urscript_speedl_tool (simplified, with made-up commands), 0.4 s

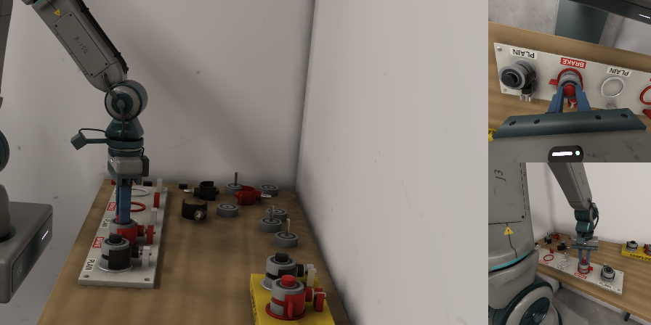R -197 468 1375, 1 100 0, -33 1 95, 22. Camera 543, 2 24 97, 100 -8 0

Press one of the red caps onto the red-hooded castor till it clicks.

speedl(in_tool([0.000, 0.000, -0.025, 0.00, 0.00, 0.00]), a=5)
rq_move(177)
